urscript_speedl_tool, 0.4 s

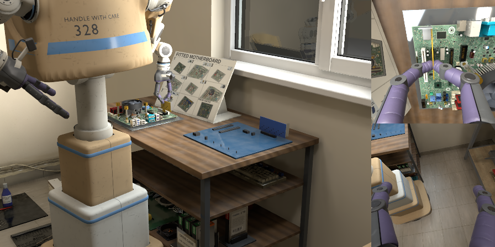R -299 281 1065, 65 65 39, 42 12 -90, 126, tips 0 -74 146, 0 74 147. L -107 567 2151, -1 100 -2, -79 -2 -61, 0, tips 0 6 145, 0 -5 145. Base. Camera 651, 0 30 95, 100 1 0

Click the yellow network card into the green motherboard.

speedl(in_tool([0.000, 0.000, 0.000, 0.00, 0.00, 0.00]), a=5) # right
rq_move(0) # right
set_thumb([0.000, 0.000, 0.000]) # right
set_index([0.000, 0.000, 0.000]) # right
speedl(in_tool([0.000, -0.002, 0.008, -0.01, 0.00, 0.00]), a=5) # left
rq_move(255) # left
set_thumb([0.000, 0.000, 0.000]) # left
set_index([0.000, 0.000, 0.000]) # left
set_base([0.000, 0.000, 0.000])
